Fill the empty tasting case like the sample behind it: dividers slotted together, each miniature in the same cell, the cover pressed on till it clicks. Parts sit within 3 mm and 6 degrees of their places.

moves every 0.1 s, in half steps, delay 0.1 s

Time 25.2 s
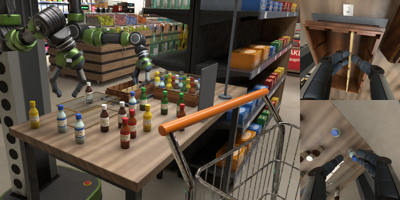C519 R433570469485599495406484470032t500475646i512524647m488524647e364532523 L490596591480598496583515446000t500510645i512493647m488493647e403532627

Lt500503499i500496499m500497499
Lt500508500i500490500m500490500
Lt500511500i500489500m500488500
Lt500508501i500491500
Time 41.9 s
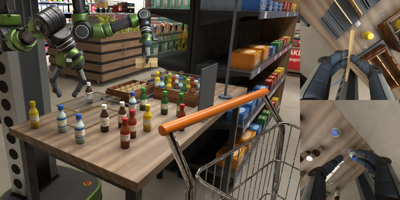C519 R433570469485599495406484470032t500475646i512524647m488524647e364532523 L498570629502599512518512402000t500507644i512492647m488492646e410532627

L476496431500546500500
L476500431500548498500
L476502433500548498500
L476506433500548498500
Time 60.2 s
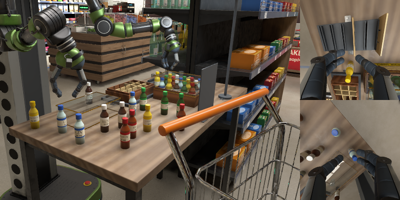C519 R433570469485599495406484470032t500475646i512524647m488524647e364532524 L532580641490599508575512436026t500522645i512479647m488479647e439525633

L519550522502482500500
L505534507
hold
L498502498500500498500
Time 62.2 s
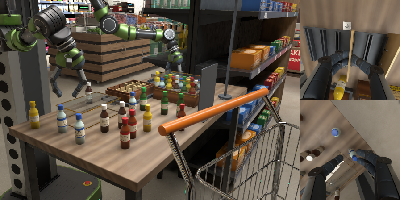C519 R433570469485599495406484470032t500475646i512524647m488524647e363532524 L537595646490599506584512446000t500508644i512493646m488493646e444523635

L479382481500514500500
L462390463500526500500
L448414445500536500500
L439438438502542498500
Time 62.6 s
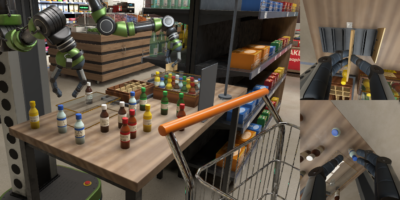C519 R433570469485599495406484470032t500475646i512524647m488524647e363532524 L534576643491599507580511440000t500508644i512493646m488493646e440525633

L436458432502546498500
L434470433500548500500
L436478432500548500500
L436484432500546500500
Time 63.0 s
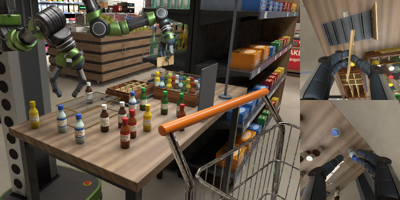C519 R433570469485599495406484470032t500475646i512524647m488524647e364532524 L523567631495599510561511421000t500508644i512493646m488493646e431528630

L436490432500546498500
L434492433500546498500
L434494433500546500500t500480489i500519490
L436496432500546500500
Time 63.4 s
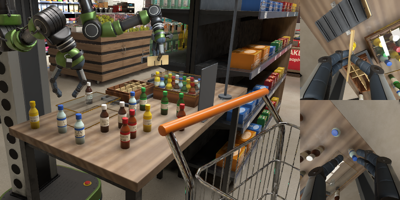C519 R433570469485599495406484470032t500475646i512524647m488524647e364532524 L512564619499599511536511407000t500508644i512493646m488493646e423530627

L436498432500546500500
L436500432500546498500
L436500434500546498500
L434504435500546498500
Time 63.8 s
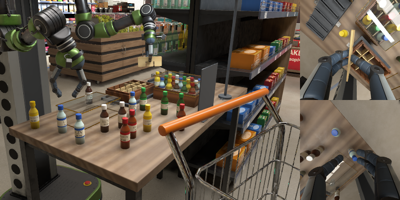C519 R433570469485599495406484470032t500475646i512524647m488524647e364532524 L501564607504599512508511401000t500508644i512493646m488493646e415531625

L434506435500546500500
L436510434500548500500
L436516434500546500500
L436524434498546498500
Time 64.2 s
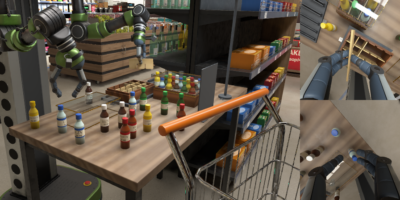C519 R433570469485599495406484470032t500475646i512524647m488524647e364532523 L490565595508599511480512403000t500508644i512493646m488493646e408532625

L436542436498544498500
L443556441498542498500
L458562458500530500500
L477556477500518500500
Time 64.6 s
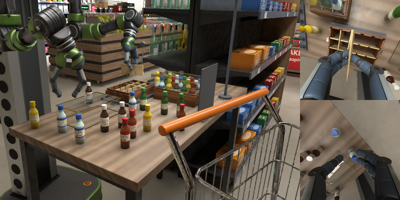C519 R433570469485599495406484470032t500475646i512524647m488524647e364532523 L479572583512599508454512412000t500508644i512493646m488493646e403532627

L489538492
hold
hold
hold
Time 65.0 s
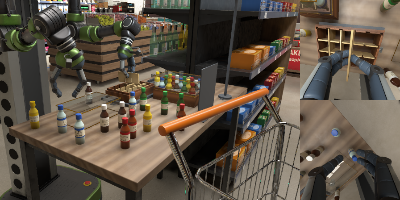C519 R433570469485599495406484470032t500475646i512524647m488524647e364532523 L476580580512599507447512416000t500508644i512493646m488493646e401532628

hold
L500514500502498498500
L502528500504498497500t500480490m500519490
L500530500
L500522502
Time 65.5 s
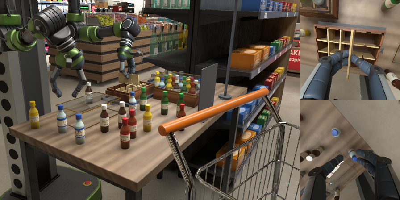C519 R433570469485599495406484470032t500475646i512524647m488524647e364532523 L476583580513599508448514416000t500508644i512493646m488493646e401532628

L498512502502500500500
L496510503503500504500
L498512500505500505500
L500522500505500507500
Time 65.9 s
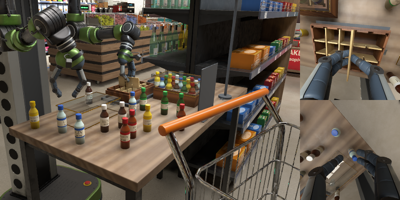C519 R433570469485599495406484470032t500475646i512524647m488524647e364532523 L476585580513599510448515416000t500508644i512493646m488493646e401532628

L502538500
L502552500503500504500
L500548500
L498534500
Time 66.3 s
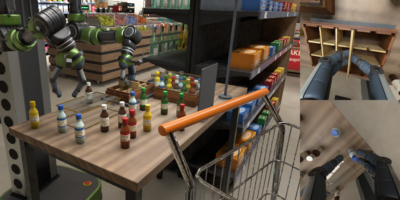C519 R433570469485599495406484470032t500475646i512524647m488524647e364532523 L477593580509599512447515416000t500508644i512493646m488493646e404532626

L498520500
L498512500
hold
hold
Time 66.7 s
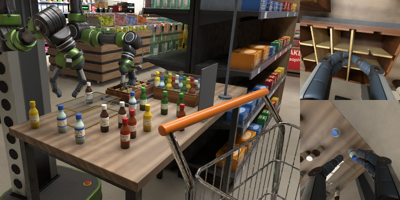C519 R433570469485599495406484470032t500475646i512524647m488524647e364532523 L477597580509599512447515416000t500508644i512493646m488493646e404532626

L498500502
hold
hold
hold
Lt500485493i500515493m500514493
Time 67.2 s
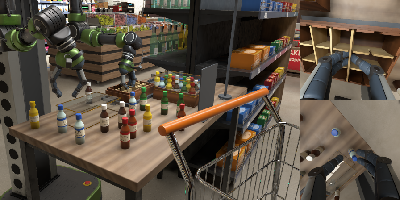C519 R433570469485599495406484470032t500475646i512524647m488524647e364532523 L477597580509599512447515416000t500508644i512493646m488493646e404532626

Lt500495498i500505498m500505498
L498500500t500501500i500499500m500499500
Lt500502500i500498500m500498500
Lt500503500i500497500m500497500
Lt500504500i500496500m500496500
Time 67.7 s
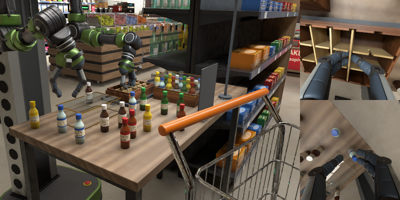C519 R433570469485599495406484470032t500475646i512524647m488524647e364532523 L477597580509599512447515416002t500511645i512492646m488491646e404532626

Lt500511500i500489500m500488500
Lt500509500
Li500492500
hold
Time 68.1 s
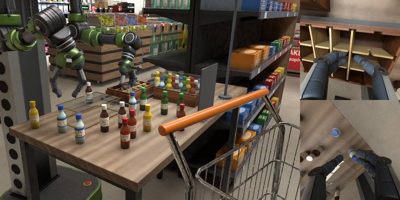C519 R433570469485599495406484470032t500475646i512524647m488524647e364532523 L477597580509599512447515416020t500520645i512483646m488482646e404532626

hold
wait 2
L498494502
L498488502
L498474502
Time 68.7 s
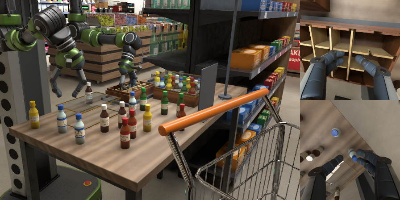C519 R433570469485599495406484470032t500475646i512524647m488524647e364532523 L477597580509599512447515416025t500522645i512479646m488479646e404532626

L500460500
L500450502500498500500
L507444507500494500500
L527434520500484500500
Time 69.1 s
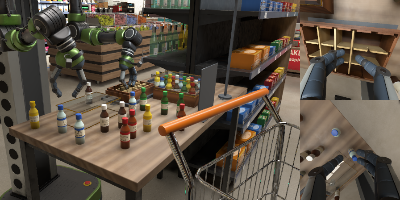C519 R433570469485599495406484470032t500475646i512524647m488524647e364532523 L477591580509599512447515416025t500522645i512479646m488479646e404532626

L549424535500472500500
L567428547500462500500
L576442554500456498500
L581458555500454498500
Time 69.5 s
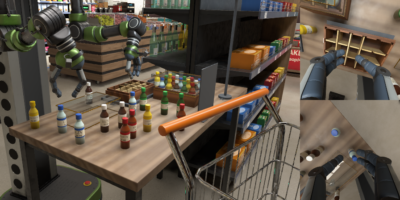C519 R433570469485599495406484470032t500475646i512524647m488524647e364532523 L484579585507599513460515409025t500522645i512479646m488479646e408532625

L581466557500454498500
L579474557500454498500
L579478555500454498500
L579484555501454496500
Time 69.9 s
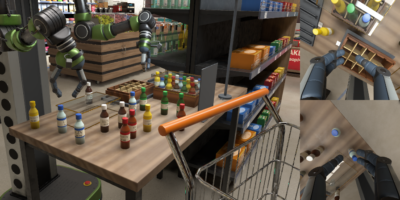C519 R433570469485599495406484470032t500475646i512524647m488524647e364532523 L499572595503599514487514402025t500522645i512479646m488479646e416531624

L581486555501454496500
L581492557501454496500
L579494555500454498500
L579498555500454498500
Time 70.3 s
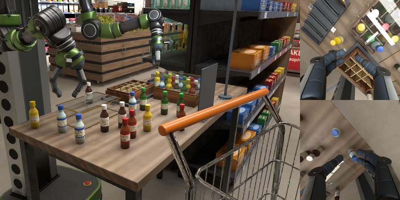C519 R433570469485599495406484470032t500475646i512524647m488524647e364532524 L513570605501599515516514402025t500522645i512479646m488479646e426529624

L579500555500454498500
L579506555499454496500
L579508557501454496500
L579514557501454496500
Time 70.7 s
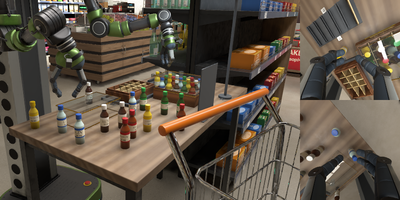C519 R433570469485599495406484470032t500475646i512524647m488524647e364532524 L528570614497599514543514411025t500522645i512479646m488479646e436526625

L581518555499454496500
L579526555499454496500
L579536555499454496500
L574554552502456498500
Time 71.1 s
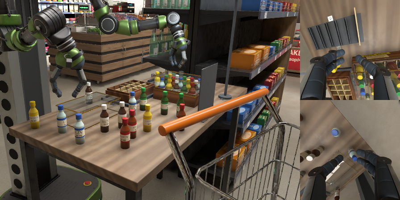C519 R433570469485599495406484470032t500475646i512524647m488524647e363532524 L542574624494599513567513427025t500522645i512479646m488479646e447521628

L567568547502460498500
L545570532502472498500
L523560517
L507538505
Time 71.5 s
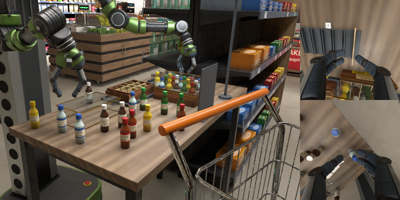C519 R433570469485599495406484470032t500475646i512524647m488524647e363532524 L555585633492599511583513446025t500522645i512479646m488479646e459514630

hold
L498502498500500498500
L496498499
hold
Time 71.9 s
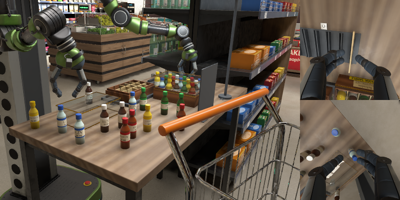C519 R433570469485599495406484470032t500475646i512524647m488524647e363532524 L556590634492599512584513447025t500522645i512479646m488479646e461513631

L498500500t500497500i500504500m500503500
L498514498500500498500m500504500
L496530499t500497500i500505500m500504500
L496536499t500497500i500505500m500504500
